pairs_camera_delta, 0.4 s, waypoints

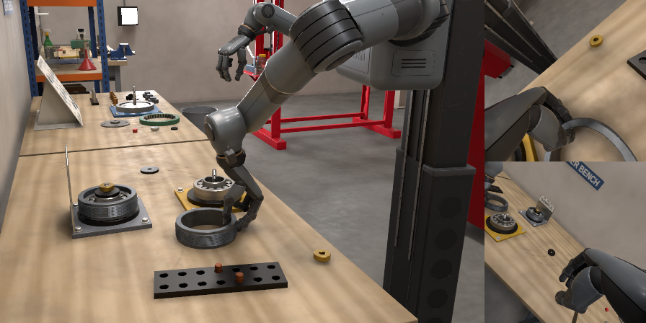R -32 -279 1631, -1 95 31, -89 14 -44, 17, tips 17 30 124, 25 63 125, 6 63 125, -13 40 67. L -18 138 1121, -38 91 15, -86 -29 -41, 12, tips 17 -31 123, 25 -59 125, 6 -58 125, -13 -40 67. Camera 492, 0 -95 -30

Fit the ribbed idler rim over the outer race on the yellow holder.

R: position x=+0 y=+0 z=+0 grip=-1 thumb thumb_x=+1 thumb_y=+0 thumb_z=+0 index index_x=+0 index_y=+0 index_z=+0 ring ring_x=+0 ring_y=+0 ring_z=+0 | L: position x=-1 y=+0 z=+0 rotation rx=+0.0 ry=+0.0 rz=+0.0 grip=-12 thumb thumb_x=+5 thumb_y=-38 thumb_z=-18 index index_x=-1 index_y=+19 index_z=-9 middle middle_x=+0 middle_y=+18 middle_z=-10 ring ring_x=+0 ring_y=+0 ring_z=-3
